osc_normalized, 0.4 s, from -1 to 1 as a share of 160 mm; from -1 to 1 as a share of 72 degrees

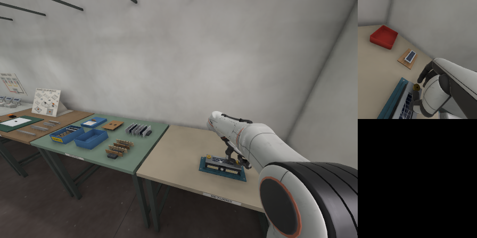R 546 -77 65, 1 -4 -100, -15 -99 4, 15, tips 24 41 155, 24 93 156, 9 61 105, -14 57 94, -30 56 84. Base. Camera 32 171 576, 88 14 -45, 15 -99 0

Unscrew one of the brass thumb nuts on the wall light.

[0.002, 0.006, -0.003, 0.002, 0.000, -0.335, 0.78, 0.000, 0.000, 0.000, 0.000, 0.000, 0.000, 0.000, 0.000, 0.000, 0.000, 0.000, 0.000, 0.000, 0.000, 0.000, 0.000, 0.000, 0.000]
